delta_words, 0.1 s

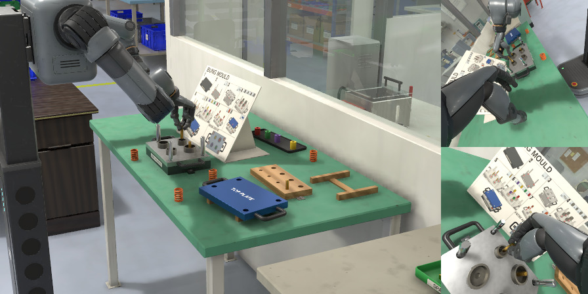R -143 711 2266, 1 100 1, 74 -1 68, 0, tips 17 35 123, 24 55 125, 6 49 122, -14 43 56. L -333 636 2512, 0 100 0, -64 0 77, 61, tips 17 -8 124, 27 -85 125, 6 -86 125, -13 -40 67. Base. Camera 828, 0 33 94, 100 1 0

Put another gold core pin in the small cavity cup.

R down 3 tipright 1 close 1t503510497i499490496m500500500r500500500 L right 0 close 1t500500500i500500500r500500500
